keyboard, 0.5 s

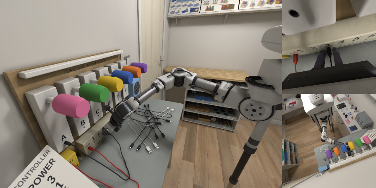R -211 505 562, -56 80 24, 40 0 92, 25. Base. Camera 1391, -1 43 90, 100 2 0

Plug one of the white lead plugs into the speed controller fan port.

> d34 r24 s9 q7 l1 z6
